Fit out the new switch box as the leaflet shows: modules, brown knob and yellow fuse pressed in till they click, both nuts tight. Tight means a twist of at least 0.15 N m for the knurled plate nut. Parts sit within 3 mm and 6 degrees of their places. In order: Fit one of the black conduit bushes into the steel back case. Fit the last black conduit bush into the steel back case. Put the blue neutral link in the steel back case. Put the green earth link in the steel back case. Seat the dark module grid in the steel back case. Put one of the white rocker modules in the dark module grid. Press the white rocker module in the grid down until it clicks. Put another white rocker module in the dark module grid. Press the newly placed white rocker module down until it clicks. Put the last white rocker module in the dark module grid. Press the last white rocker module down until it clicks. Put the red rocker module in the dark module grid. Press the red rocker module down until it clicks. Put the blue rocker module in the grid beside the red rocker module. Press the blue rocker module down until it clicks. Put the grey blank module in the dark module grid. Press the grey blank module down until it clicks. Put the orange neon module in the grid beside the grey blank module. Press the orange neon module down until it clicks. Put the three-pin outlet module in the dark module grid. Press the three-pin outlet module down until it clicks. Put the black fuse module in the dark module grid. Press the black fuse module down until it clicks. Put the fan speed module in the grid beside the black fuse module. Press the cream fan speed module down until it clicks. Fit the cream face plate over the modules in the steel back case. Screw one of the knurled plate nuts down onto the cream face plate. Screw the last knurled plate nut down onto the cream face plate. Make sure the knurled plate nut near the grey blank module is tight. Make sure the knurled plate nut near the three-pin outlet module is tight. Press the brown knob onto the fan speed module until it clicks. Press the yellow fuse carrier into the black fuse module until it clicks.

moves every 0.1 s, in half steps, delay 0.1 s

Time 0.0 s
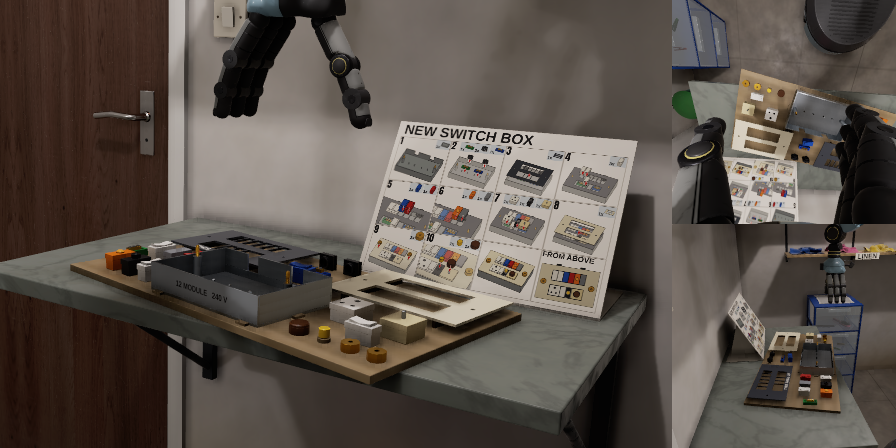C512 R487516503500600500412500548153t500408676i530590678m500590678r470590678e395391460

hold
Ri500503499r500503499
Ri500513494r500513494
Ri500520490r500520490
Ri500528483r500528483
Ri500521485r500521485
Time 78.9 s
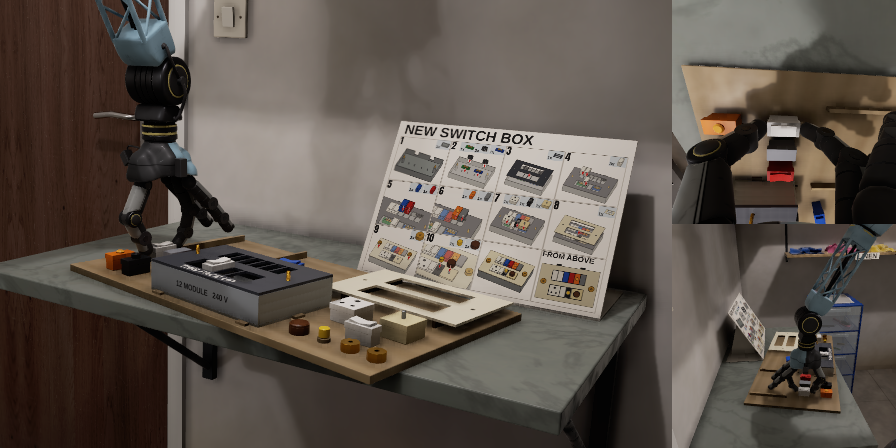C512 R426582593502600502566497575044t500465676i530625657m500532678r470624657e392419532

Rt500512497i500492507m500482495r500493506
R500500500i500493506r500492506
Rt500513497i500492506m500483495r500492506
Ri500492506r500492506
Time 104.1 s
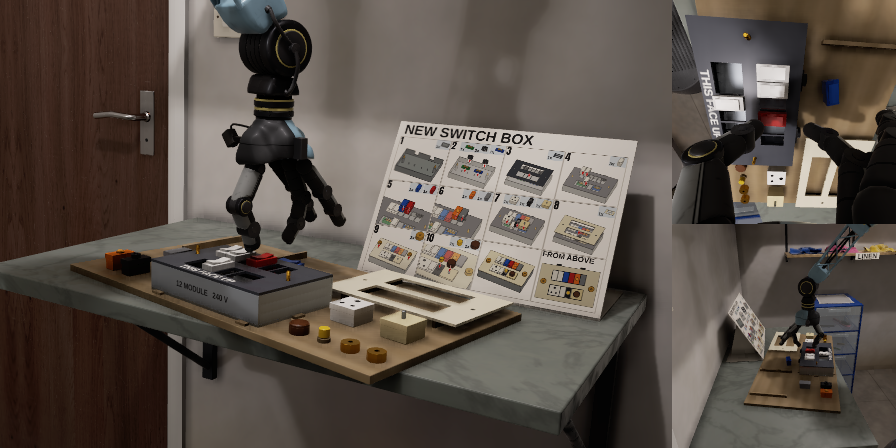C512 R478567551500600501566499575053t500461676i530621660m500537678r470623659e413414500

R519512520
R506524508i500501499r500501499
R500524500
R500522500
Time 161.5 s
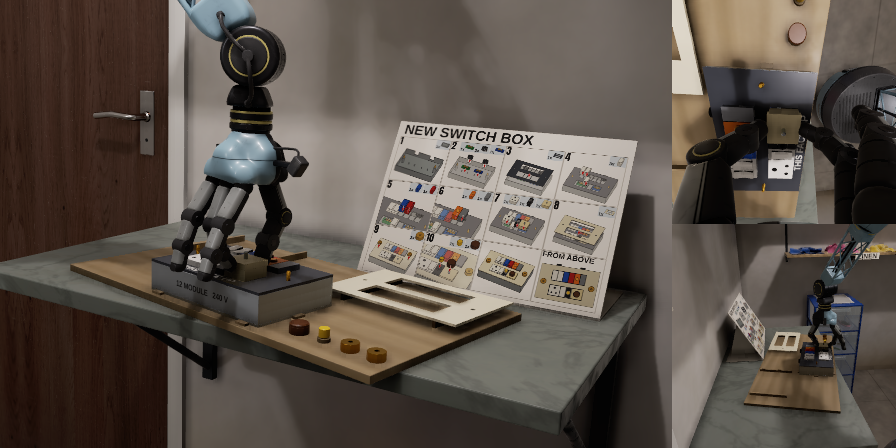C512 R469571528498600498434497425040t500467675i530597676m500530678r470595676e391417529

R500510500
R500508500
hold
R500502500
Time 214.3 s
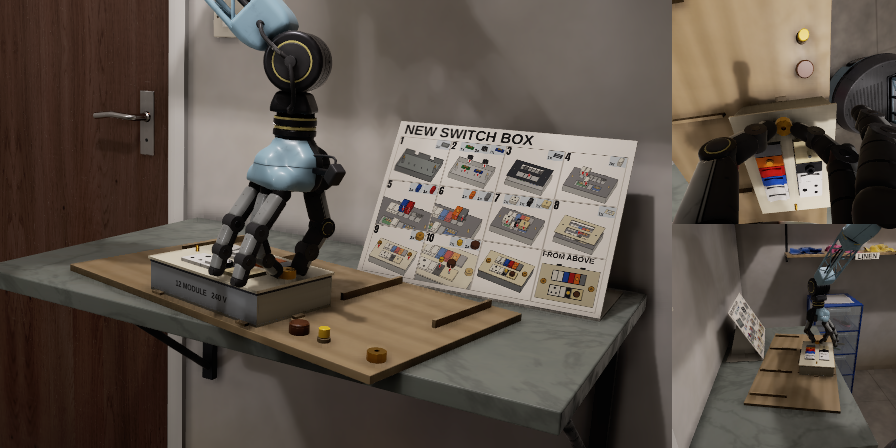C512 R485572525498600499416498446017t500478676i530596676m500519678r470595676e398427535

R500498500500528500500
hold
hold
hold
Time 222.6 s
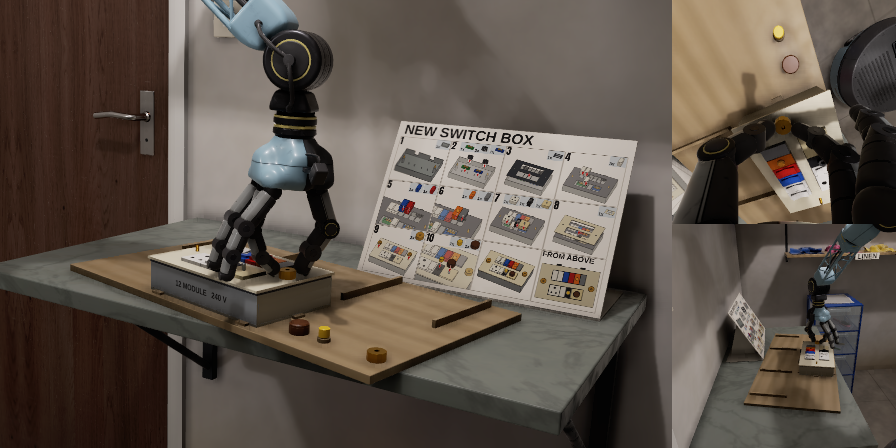C512 R485571525497600499415497448021t500476676i530594676m500520678r470596676e398428536

R501494498500400500500t500494500i500510495m500506500r500509495
R500494500500398500500t500496500i500516492r500517490
R502494501502400499500i500521488r500517490
R500496500502400501500i500515490r500516489
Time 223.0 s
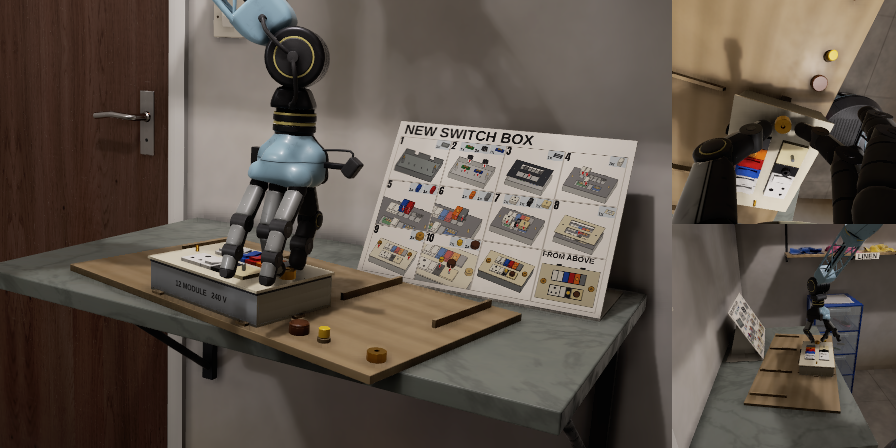C512 R485570525498600498464497407031t500472676i530606670m500525678r470607670e400423529

R500498500500400500500i500513490r500513491
R500500500501400498500i500509493r500510492
R500500500502398501500
R501498498502396501500
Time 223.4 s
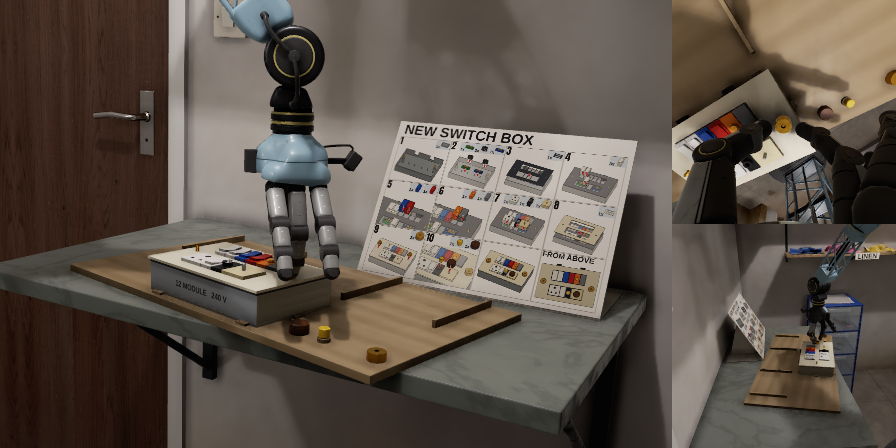C512 R485570525501600498536498407032t500471676i530623658m500526678r470623659e404418520

R500498500502394501500i500501499
R499500502500394500500
R500500500501396498500
R500500500502396499500
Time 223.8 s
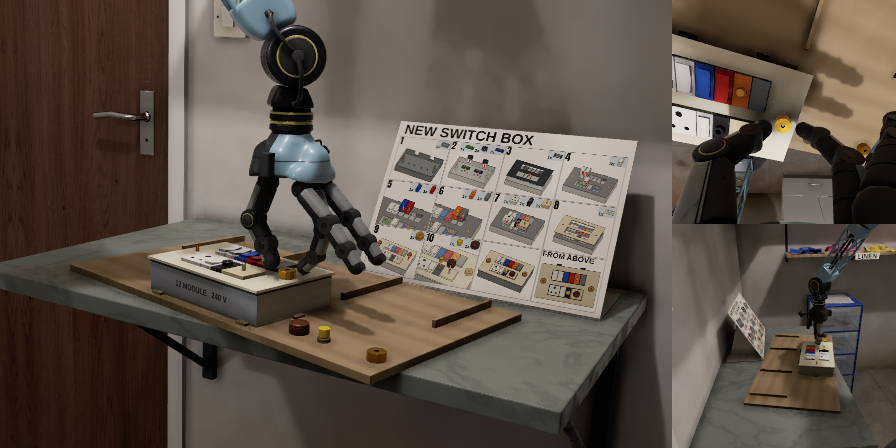C512 R485570525502600499591498459032t500471676i530624657m500526678r470624657e408415509

R498502499502396501500
R500504500502396501500
R499504502500396500500
R501504498500396500500
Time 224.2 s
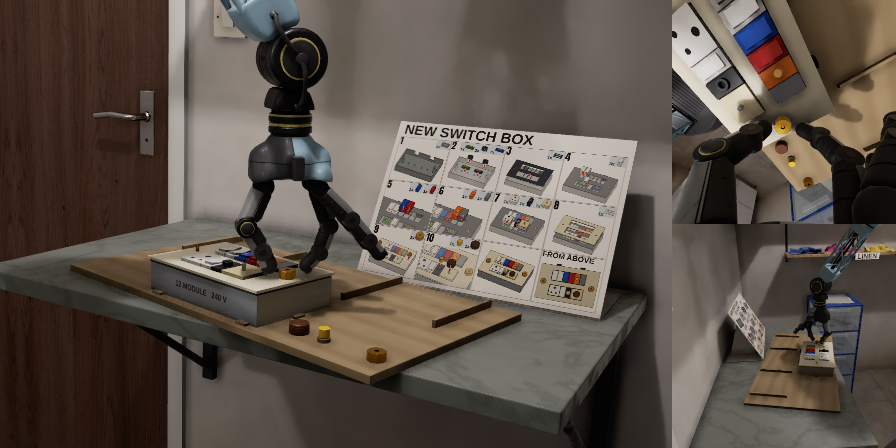C512 R485571525502600501594498535032t500471676i530625657m500526678r470624657e414413498

R500506500502396501500
R500508500502396501500
R500504500502422501500
R498502499500464500500
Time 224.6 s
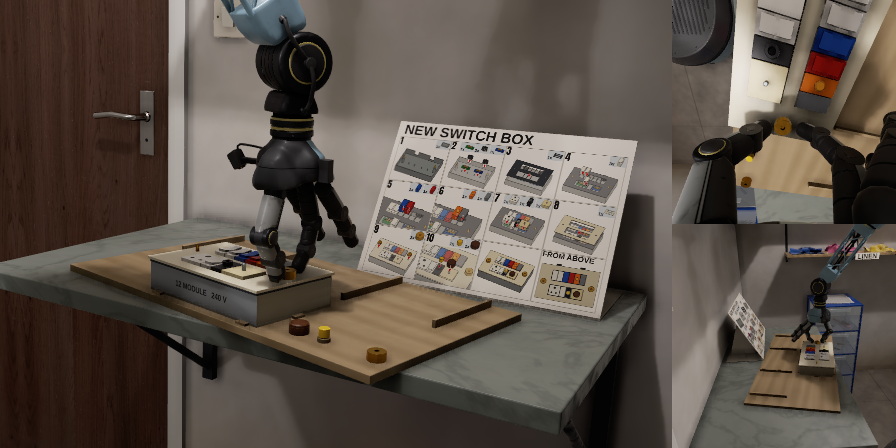C512 R485572525500600502544498590031t500472676i530625657m500526678r470624657e419414487

R500502500500492500500
hold
Rt500501500m500499500
Rt500504500m500496500
R498502499500502500500t500505500m500495500
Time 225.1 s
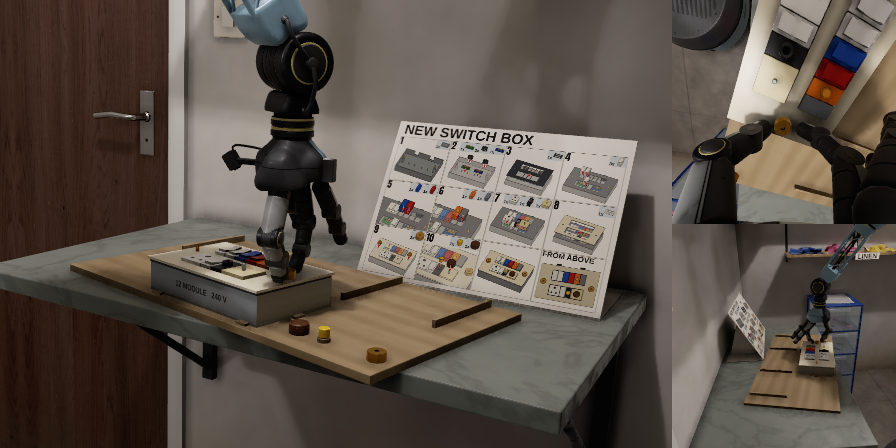C512 R485572525500600502537498593031t500472676i530625657m500526678r470624657e421414485

R498502499500504500500t500505500m500495500
R499502502500506500500t500505500m500495500
R499502502502530501500t500505500m500495500
R500502500500570500500t500501499m500498499
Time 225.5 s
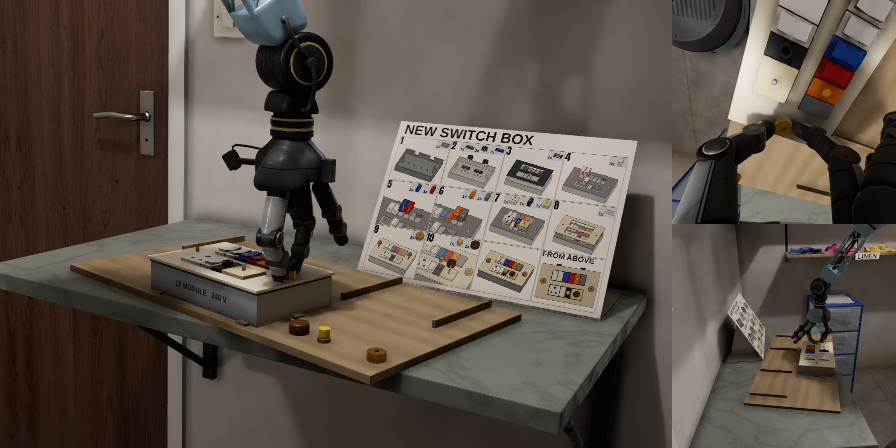C512 R485572525500600502539498592021t500476676i530625657m500521678r470624657e421414485

R500502500500596500500t500505498i500497503m500492497r500497503e481496542
R499502502500606500500t500509497i500493506m500485494r500493506
R500502500500606500500t500511496i500493506m500483493r500493506
R499500502500606500500i500492506r500492506
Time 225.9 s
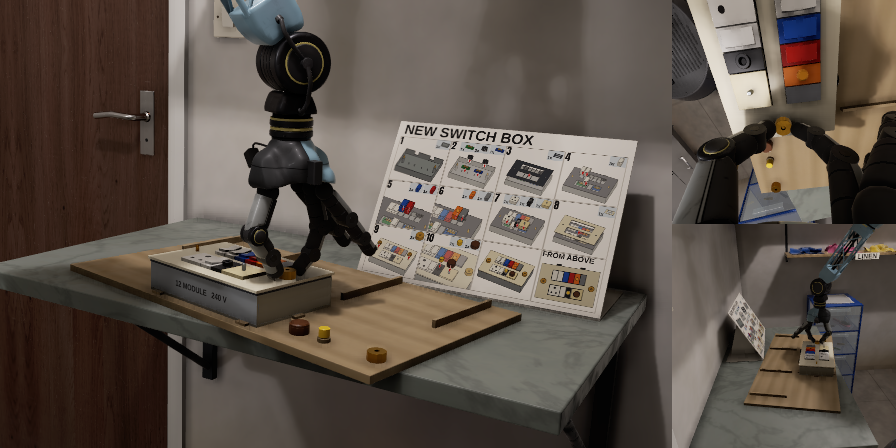C512 R485572525501600502584498554018t500477676i530622659m500519678r470622660e417414493

R499500502498606499500t500511496i500492506m500483493r500492506
R500500500498606499500i500492506r500492506
R500500500500606500500i500492505r500492505
R500500500500606500500i500492505r500492505
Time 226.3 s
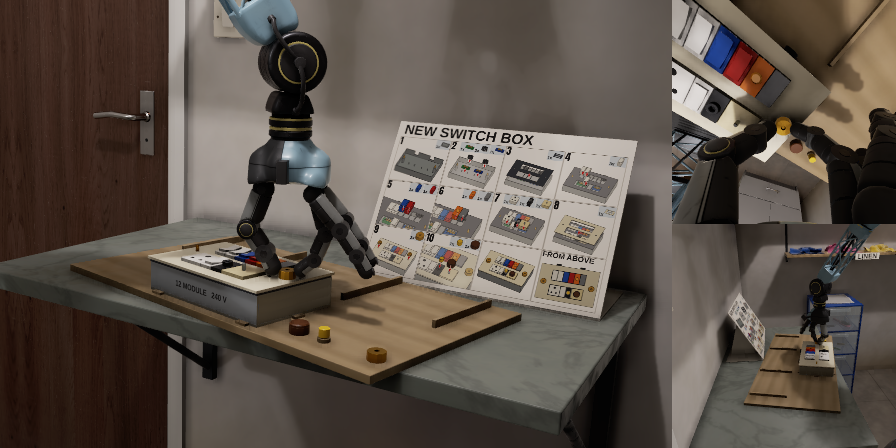C512 R485572525501600500598499479017t500478675i530612667m500518678r470612667e411415505

R500500500498606499500i500492505r500493504
R499500502498604499500i500492505r500492504
R500500500498604499500
R500500500500602500500t500511496r500494503
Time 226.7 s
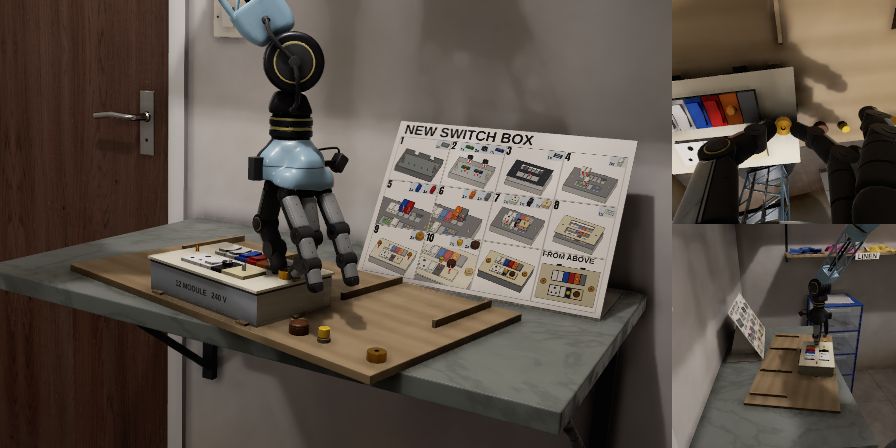C512 R485572525500600499547499412017t500478675i530602674m500518677r470601673e405418519

R502500501500600500500r500494502
R500500500498600501500
R500500500498600501500
R500500500498600499500
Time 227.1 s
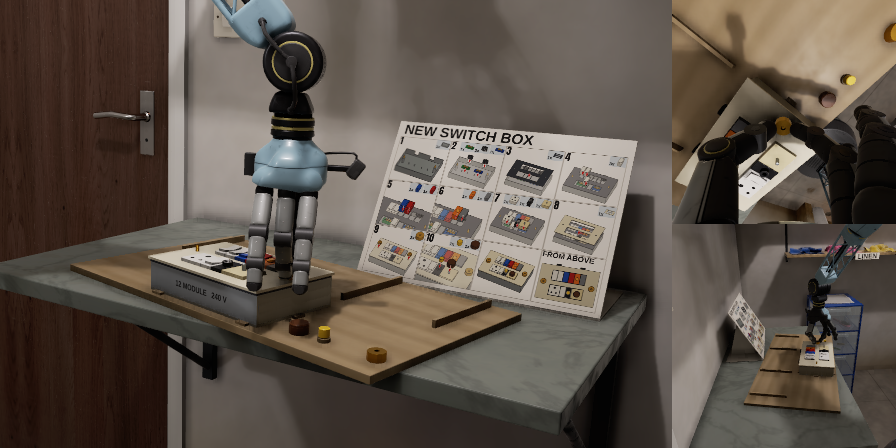C512 R484572525499600499484498401017t500478675i530600675m500518677r470595676e402422526

R500500500500600500500
R500500500500600500500
R500500500499598502500
R500500500498586501500
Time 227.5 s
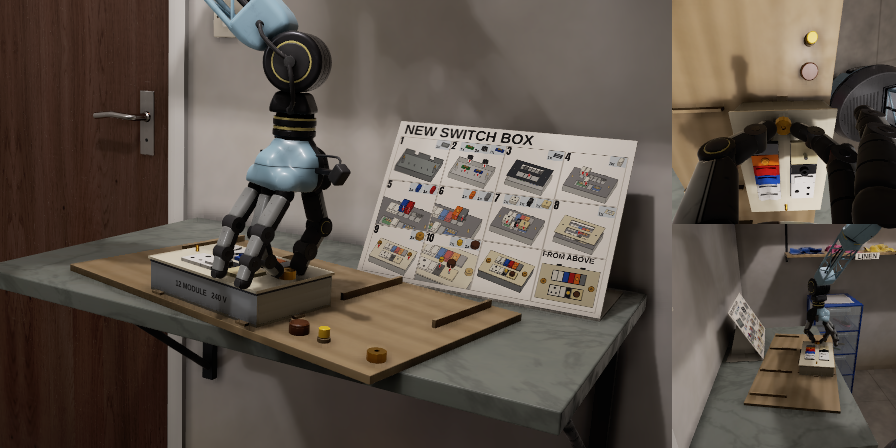C512 R484572525498600500422498438017t500478675i530600675m500519678r470594676e398427535

R501502498498550499500
Rt500507498i500501499m500492498r500502500
R501504496500502500500t500504499i500504497m500497500r500507497
R501504496i500506496r500511495
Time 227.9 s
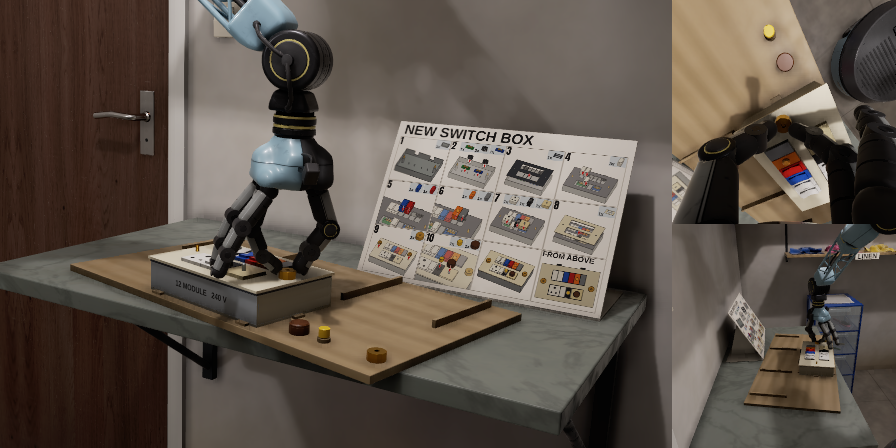C512 R484571526498600500404498473014t500479675i530599675m500516676r470595676e396430540

Ri500508495m500496499r500511494
Rt500503499i500504498m500497499r500505498
R499502498t500501500i500498502m500499500r500495502
R499502498500496500500t500499500i500494503m500501500r500492504
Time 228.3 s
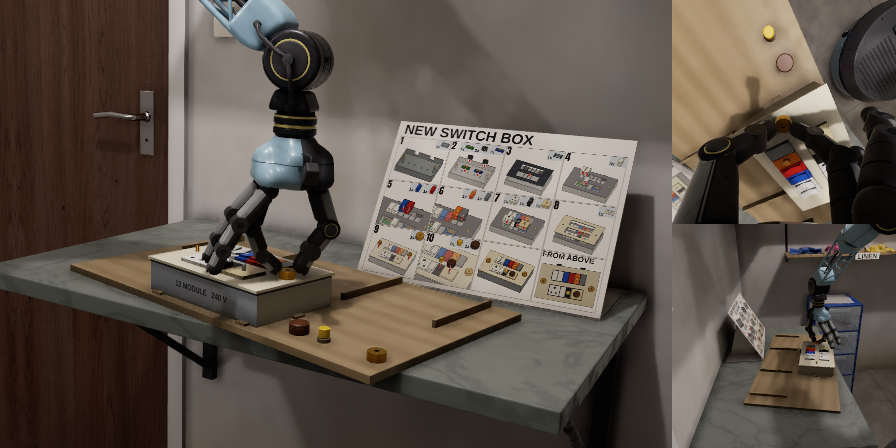C512 R484571526497600500404498474015t500479675i530607670m500517677r470606670e396430540

hold
R501502496t500499500m500501500
R501500496499500502500t500499500m500502500
R501498498t500496500m500504500
